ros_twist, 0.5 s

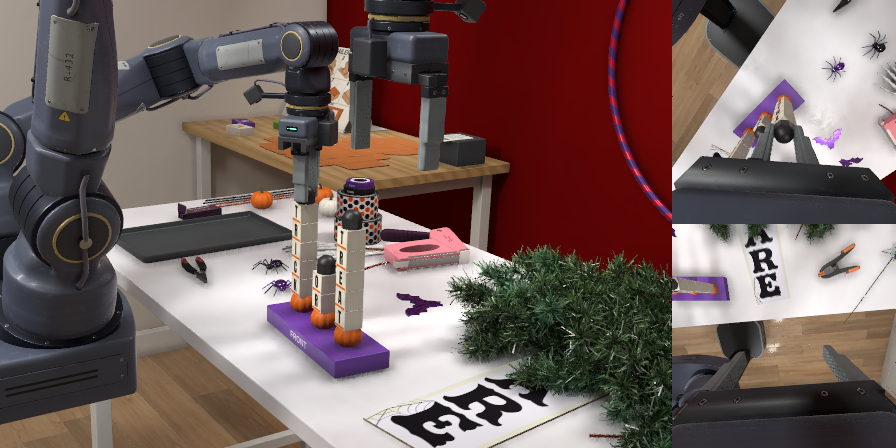R 321 -501 383, 0 0 -100, 0 -100 0, 110. L 469 -83 225, 0 0 -100, 81 58 0, 27. Base. Camera -251 -1272 571, 53 80 -27, 84 -54 3

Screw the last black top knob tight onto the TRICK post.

right_twist: {linear: {x: -0.001, y: 0.000, z: 0.000}, angular: {x: 0.00, y: 0.00, z: 0.00}}
right_gripper: {position: 0.110}
left_twist: {linear: {x: -0.001, y: 0.000, z: 0.000}, angular: {x: 0.00, y: 0.00, z: 0.00}}
left_gripper: {position: 0.038}
cmd_vel: {linear: {x: 0.000, y: 0.000}, angular: {z: 0.000}}
